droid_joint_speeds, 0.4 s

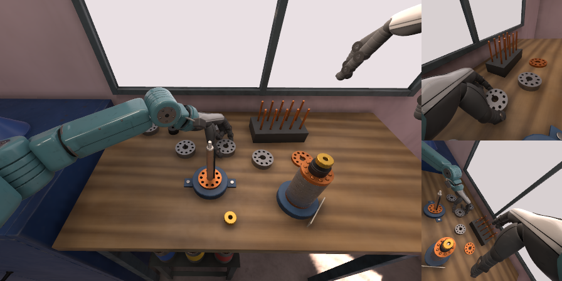R joints 108 63 -50 122 95 -97 35, 437 -245 1124, 0 0 -100, 91 42 0, 96, tips 15 -12 123, 21 106 124, 4 106 125. L joints 80 25 -74 91 72 -50 41, 554 -35 867, -25 -43 -87, -86 50 0, 35, tips 15 -12 124, 15 -81 126, 7 -44 74. Torso joints 213. Base. Head 1 46. Camera 189 1 1267, 69 1 -72, 2 -100 0

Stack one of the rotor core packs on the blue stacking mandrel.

[0.00, 0.00, 0.00, 0.00, 0.00, 0.00, 0.00, 0.00, 0.000, 0.000, 0.000, 0.000, 0.000, 0.000, 0.000, 0.000, 0.000, 0.05, 0.00, 0.03, 0.00, 0.08, -0.06, -0.06, 0.80, 0.001, -0.028, -0.005, 0.003, 0.024, -0.005, 0.000, 0.000, -0.005, 0.000, 0.000, 0.000, 0.000, 0.00, 0.00]
